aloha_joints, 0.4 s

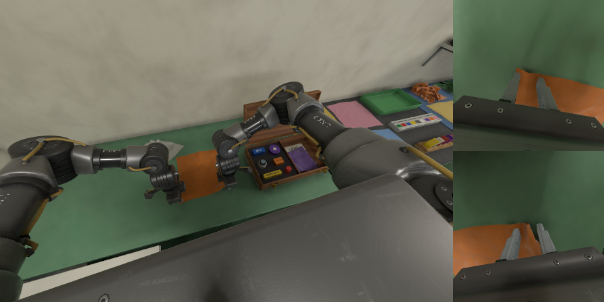R joints 76 13 -116 108 -66 -22 94, 384 -108 25, 0 0 -100, -100 2 0, 32. L joints 74 16 -112 107 -69 -23 87, 390 117 25, 0 0 -100, 100 -6 0, 32. Torso joints 824. Base. Camera 119 -21 708, 54 -17 -83, -29 -96 0
[1.284, 0.275, -1.947, 1.870, -1.209, -0.394, 1.512, 0.29, 1.322, 0.225, -2.020, 1.880, -1.157, -0.383, 1.649, 0.29, 0.824, 0.000, 0.000, 0.000]

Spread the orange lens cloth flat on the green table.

[1.259, 0.273, -1.955, 1.835, -1.188, -0.409, 1.477, 0.29, 1.298, 0.225, -2.028, 1.848, -1.138, -0.396, 1.618, 0.29, 0.824, 0.000, 0.000, 0.000]
